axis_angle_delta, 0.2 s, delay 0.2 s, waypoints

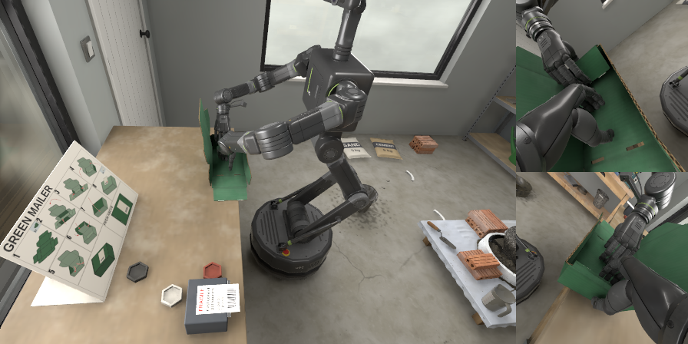R 428 -80 836, 1 7 -100, -2 100 7, 44, tips 15 22 125, 21 81 125, 4 81 125, -13 78 121, -27 69 109. L 412 58 817, 1 0 -100, -9 100 -1, 52, tips 15 -14 124, 21 -81 125, 4 -80 125, -12 -81 122, -27 -83 109. Base. Camera 448 1030 1624, -13 -74 -66, -99 10 9

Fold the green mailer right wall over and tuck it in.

right position: 0.0 -0.9 -1.2; rotation: -0.83 0.52 -0.18 1.1; gripper: 2.8; thumb: 0.0 0.6 -0.1; index: 0.0 -0.5 0.0; middle: 0.0 -0.2 0.0; ring: 0.0 -0.1 0.1; little: 0.0 0.8 0.0
left position: -0.3 0.1 -0.9; rotation: -0.89 0.42 0.17 0.7; gripper: 5.2; thumb: 0.2 0.1 0.1; index: 0.1 0.2 0.0; middle: -0.1 -0.1 0.0; ring: 0.0 0.0 0.0; little: -0.1 0.0 0.0
base: 0.0 -0.1 0.0
